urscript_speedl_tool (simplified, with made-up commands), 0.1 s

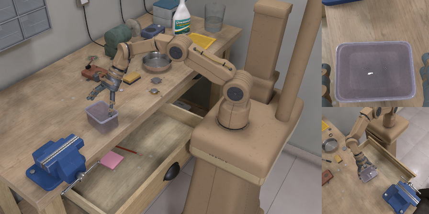R -232 753 947, -45 81 -37, -69 -6 72, 106, tips 0 -64 122, 10 62 123, -10 63 123. Camera 1007, 0 63 78, 100 1 0

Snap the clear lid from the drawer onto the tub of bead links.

speedl(in_tool([-0.011, 0.094, -0.009, -0.33, -0.03, -0.06]), a=5)
rq_move(9)
set_thumb([0.000, 0.010, 0.000])
set_index([0.000, -0.010, 0.000])
set_middle([0.000, -0.015, 0.001])
